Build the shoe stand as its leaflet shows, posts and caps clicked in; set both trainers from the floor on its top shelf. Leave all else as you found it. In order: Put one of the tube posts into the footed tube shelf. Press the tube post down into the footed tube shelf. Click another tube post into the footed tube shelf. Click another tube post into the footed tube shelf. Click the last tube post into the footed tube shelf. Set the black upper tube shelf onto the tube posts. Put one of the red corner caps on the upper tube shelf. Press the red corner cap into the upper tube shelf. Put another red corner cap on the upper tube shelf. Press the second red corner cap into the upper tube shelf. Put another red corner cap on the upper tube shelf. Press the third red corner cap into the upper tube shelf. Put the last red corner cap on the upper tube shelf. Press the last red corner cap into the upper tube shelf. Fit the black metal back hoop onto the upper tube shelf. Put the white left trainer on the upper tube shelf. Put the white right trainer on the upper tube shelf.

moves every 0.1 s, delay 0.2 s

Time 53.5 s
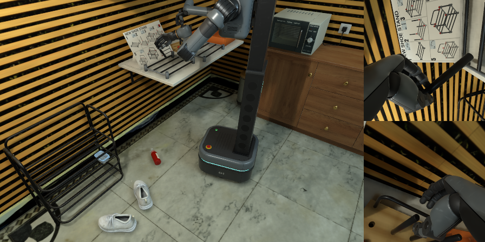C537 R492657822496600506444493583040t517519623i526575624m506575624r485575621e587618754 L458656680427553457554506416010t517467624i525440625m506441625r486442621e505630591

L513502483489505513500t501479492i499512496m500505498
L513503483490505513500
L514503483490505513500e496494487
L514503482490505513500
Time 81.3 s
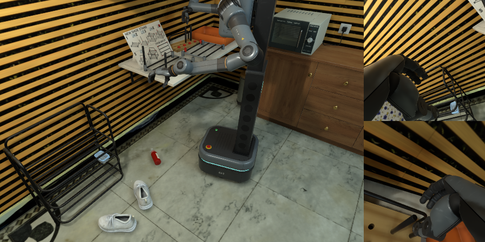C537 R506654834496600505453494588040t517518623i526575624m506575625r485575621e594613758 L462670575463591515585540466059t517491624i527415625m506415625r484415621e580611529

hold
R498511499
R496522499501500500500
R496526499
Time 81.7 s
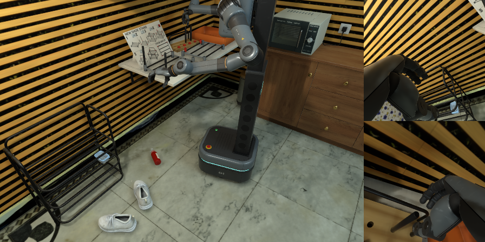C537 R506658834497600506453493588040t517518623i526575624m506575625r485575621e594614757 L462670575463591515585540466059t517491624i527415625m506415625r484415621e580611529

R498522500
R500513500
hold
R501500499
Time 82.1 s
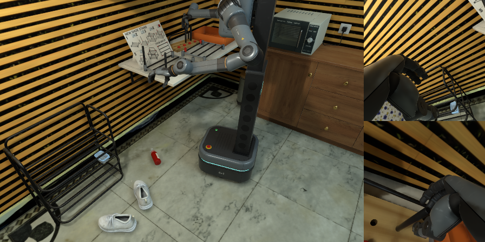C537 R505668834497600506453493588040t517518623i526575624m506575625r485575621e591617755 L462670575463591515585540466059t517491624i527415625m506415625r484415621e580611529

hold
R500500500t500507500i499493500m500493500
Rt500520500i499489501m500486500
Ri499489501m500486500
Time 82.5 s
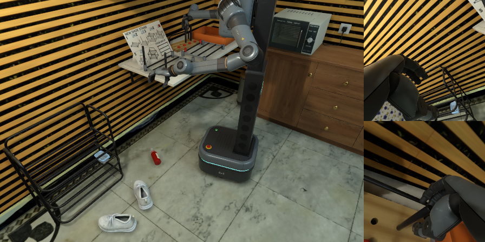C537 R505669834497600507453493588040t517518623i526575624m506575625r485575621e591617755 L462670575463591515585540466059t517491624i527415625m506415625r484415621e580611529

Ri499488500
Rt500505500
Rt499505499m500495499
Rt499508498i499493498m500494498
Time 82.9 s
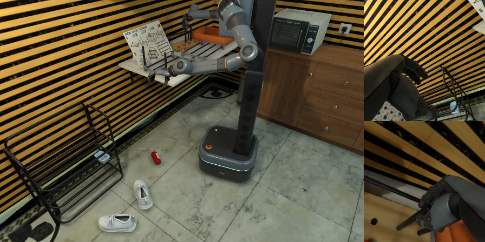C537 R505669834497600507453493588010t517536624i525563625m506561625r485575621e591617755 L462670575463591515585540466059t517491624i527415625m506415625r484415621e580611529

Rt500512497i499491497m500493498
Rt501516495i499489496m500492497
Rt503519494i499488496m500492497
Rt504522492m500491496
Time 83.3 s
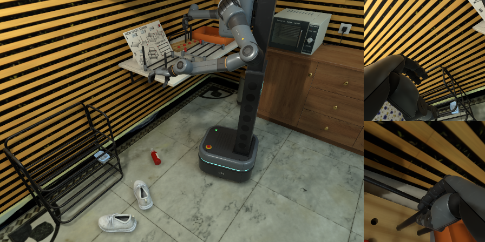C537 R505669834497600507453493588007t516535624i525559625m506560625r485575621e591617755 L462670575463591515585540466059t517491624i527415625m506415625r484415621e580611529

hold
hold
R500486500t501503499i500499499m500499499
R500472500t501504499i500498499
